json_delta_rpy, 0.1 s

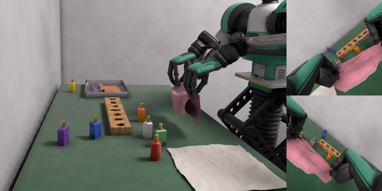R 413 26 155, 15 7 -99, 98 10 16, 0, tips 15 33 124, 21 47 125, 3 47 125, -13 47 122, -28 49 109. L 420 211 157, 17 -7 -98, -98 11 -18, 0, tips 16 -33 124, 21 -46 124, 4 -44 121, -13 -47 122, -28 -49 109. Base. Camera 765 1078 370, -19 -95 -24, -98 19 5

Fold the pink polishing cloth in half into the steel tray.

{}
